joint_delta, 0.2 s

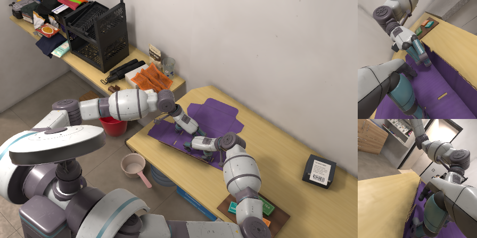R joints 66 43 -68 88 112 -59 -76, 658 -93 920, 7 25 -97, -16 96 24, 35, tips 22 20 140, 23 96 141, 8 54 93. L joints 66 30 -64 88 73 -57 -42, 728 -7 921, 21 1 -98, -11 99 -1, 114, tips 21 9 153, 30 -125 155, 6 -125 155. Torso joints 550. Base. Camera -294 -599 2486, 53 34 -77, 57 -82 3

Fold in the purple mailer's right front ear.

R512480510450527437439501t501500500i500500500m500500499 L509490482489479480508484t501496501i504509502m500500500 T499 B500500500
